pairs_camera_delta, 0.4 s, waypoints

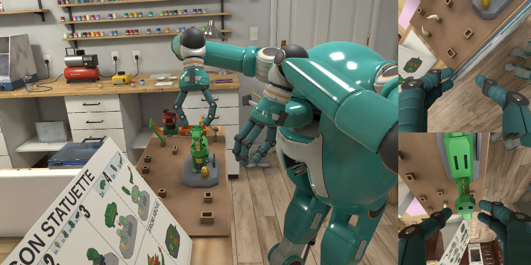R -10 -32 914, 4 100 -6, 99 -5 -12, 42, tips 0 -30 146, 12 31 147, -12 29 147. L 121 59 756, -32 90 30, 74 4 67, 36, tips 0 27 145, 12 -26 147, -12 -26 147. Base. Camera 1372, -5 -93 -36

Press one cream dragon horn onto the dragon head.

R: position x=-21 y=-3 z=-44 rotation rx=+3.7 ry=+12.5 rz=+8.2 grip=+10 thumb thumb_x=+0 thumb_y=-6 thumb_z=+0 index index_x=+0 index_y=+3 index_z=+0 middle middle_x=+0 middle_y=+5 middle_z=+0 | L: position x=+0 y=+0 z=+1 grip=+1 thumb thumb_x=+0 thumb_y=+0 thumb_z=+0 index index_x=+0 index_y=+0 index_z=+0 middle middle_x=+0 middle_y=+0 middle_z=+0 | base forward=+0 left=+0 turn_left=+0.0
